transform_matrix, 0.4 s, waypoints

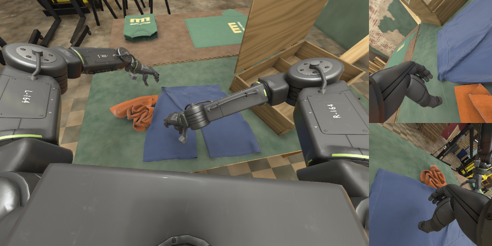R 354 70 93, 0 0 -100, 46 89 0, 54, tips 12 6 104, 18 73 106, 3 73 105, -10 74 102, -23 75 92. L 640 229 89, -1 0 -100, -60 80 1, 48, tips 13 -9 105, 18 -69 105, 3 -70 105, -11 -71 102, -23 -72 92. Base. Head 4 62. Camera 119 6 606, 46 3 -89, 7 -100 0
right matrix: -0.887 0.463 -0.001 0.354 0.463 0.887 -0.003 0.070 -0.001 -0.003 -1.000 0.093; gripper: 0.054; thumb: 0.012 0.006 0.104; index: 0.018 0.073 0.106; middle: 0.003 0.073 0.105; ring: -0.010 0.074 0.102; little: -0.023 0.075 0.092
left matrix: -0.801 -0.599 -0.005 0.640 -0.599 0.801 0.003 0.229 0.002 0.005 -1.000 0.089; gripper: 0.048; thumb: 0.013 -0.009 0.105; index: 0.018 -0.069 0.105; middle: 0.003 -0.070 0.105; ring: -0.011 -0.071 0.102; little: -0.023 -0.072 0.092
base: 0.000 0.000 0.000
head: 0.069 1.083

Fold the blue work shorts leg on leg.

right matrix: -0.971 0.239 0.005 0.245 0.239 0.971 0.004 0.204 -0.004 0.005 -1.000 0.073; thumb: 0.013 0.006 0.104; index: 0.018 0.073 0.105
left matrix: -0.862 -0.507 -0.002 0.651 -0.507 0.862 0.000 0.184 0.002 0.001 -1.000 0.081; middle: 0.003 -0.069 0.105
head: 0.068 1.083
